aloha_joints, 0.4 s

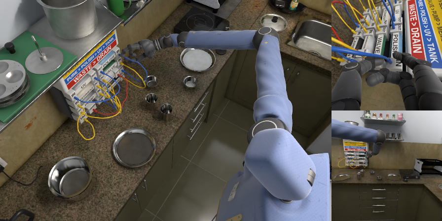R joints 53 85 -73 84 3 31 89, 849 -718 331, 83 50 -26, 30 -1 95, 0, tips 0 -18 169, 15 25 178, -15 -25 119. Torso joints 863. Base. Camera 285 302 1502, 17 -53 -83, -95 -31 0
[0.921, 1.487, -1.281, 1.466, 0.045, 0.543, 1.551, 0.00, 0.000, -0.018, 0.169, 0.015, 0.025, 0.178, -0.015, -0.025, 0.119, 0.863, 0.000, 0.000, 0.000]

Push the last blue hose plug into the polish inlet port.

[0.920, 1.489, -1.280, 1.469, 0.046, 0.543, 1.552, 0.00, 0.000, -0.018, 0.169, 0.015, 0.025, 0.178, -0.015, -0.026, 0.119, 0.863, 0.000, 0.000, 0.000]
